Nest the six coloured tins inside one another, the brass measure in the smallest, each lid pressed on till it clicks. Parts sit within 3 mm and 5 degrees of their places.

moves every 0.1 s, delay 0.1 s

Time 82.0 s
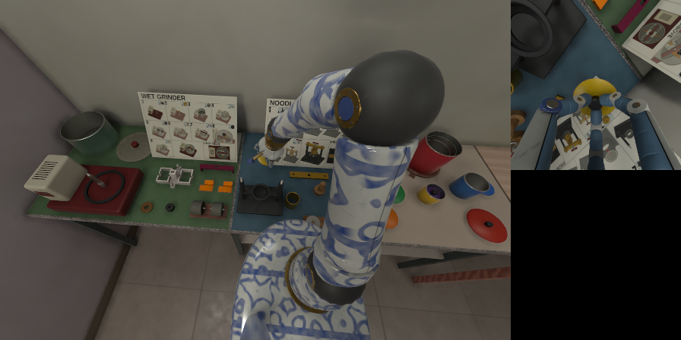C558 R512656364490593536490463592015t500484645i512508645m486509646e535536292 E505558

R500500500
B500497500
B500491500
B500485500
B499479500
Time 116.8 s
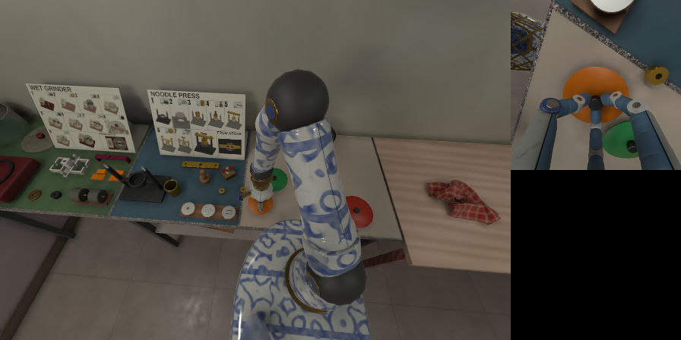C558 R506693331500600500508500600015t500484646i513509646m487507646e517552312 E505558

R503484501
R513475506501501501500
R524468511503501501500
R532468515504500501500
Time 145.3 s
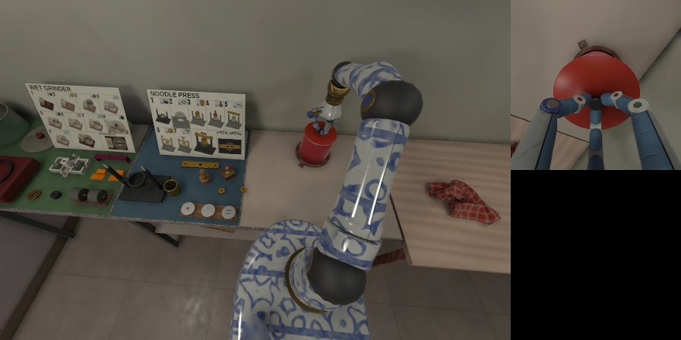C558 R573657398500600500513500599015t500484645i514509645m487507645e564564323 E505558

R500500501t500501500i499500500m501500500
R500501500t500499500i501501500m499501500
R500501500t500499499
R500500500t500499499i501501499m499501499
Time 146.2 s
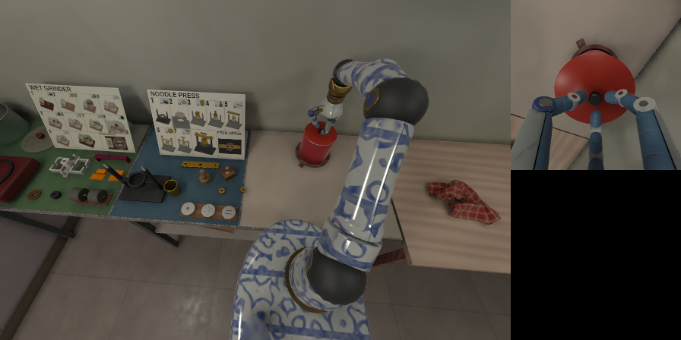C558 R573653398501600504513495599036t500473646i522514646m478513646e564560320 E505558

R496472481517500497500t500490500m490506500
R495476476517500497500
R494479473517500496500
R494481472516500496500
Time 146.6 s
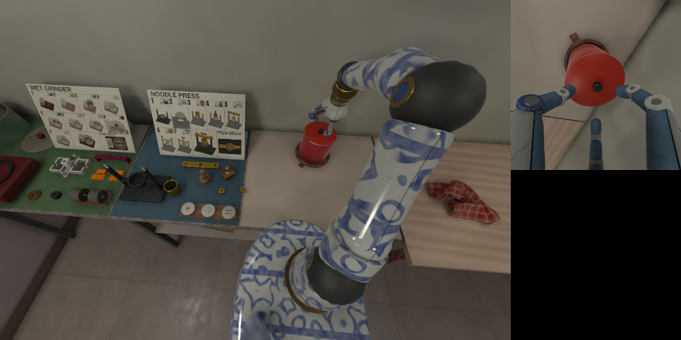C558 R572642392506596526513473596067t500458647i536521647m464521647e560543302 E505558

R495485477512500498500
R497490484507500499500
R499495492503500499500
hold
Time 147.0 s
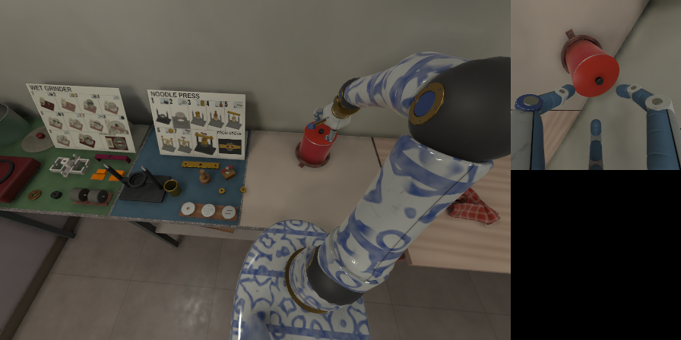C558 R569634382511587547511452587070t500457647i537521647m463521647e553534285 E505558

hold
hold
hold
hold
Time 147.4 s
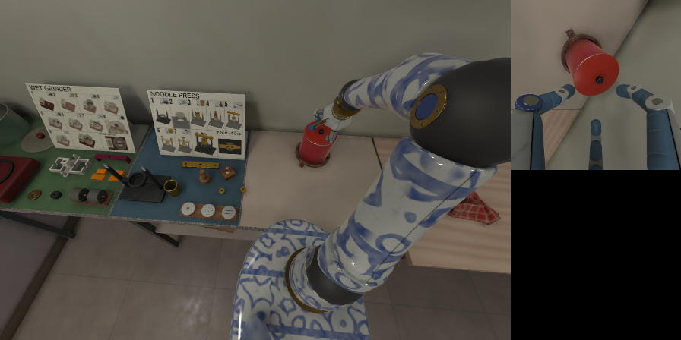C558 R569634381511587548510451587070t500457647i537521647m463521647e553533284 E505558

hold
hold
hold
hold
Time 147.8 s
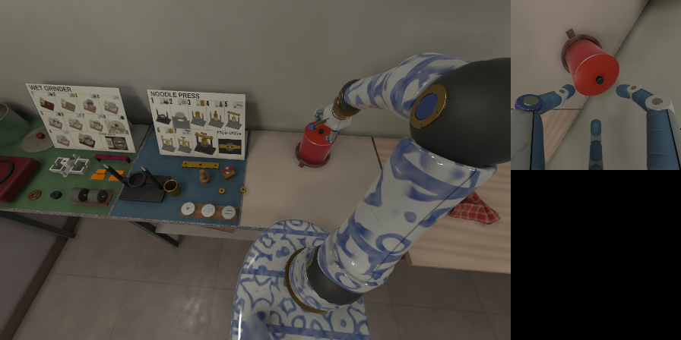C558 R569634381511587548510451587070t500457647i537521647m463521647e553533285 E505558

hold
hold
hold
hold
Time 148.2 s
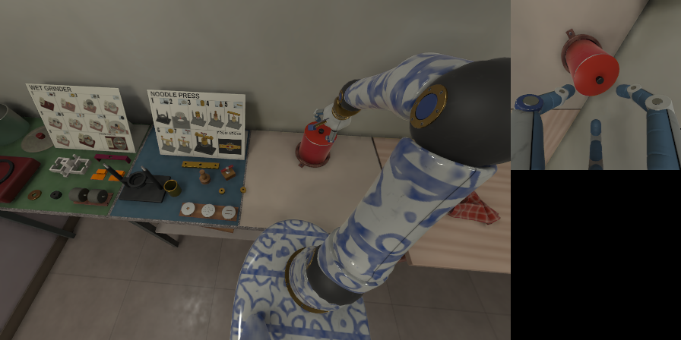C558 R569634381511587548510451587070t500457647i537521647m463521647e553533285 E505558

done
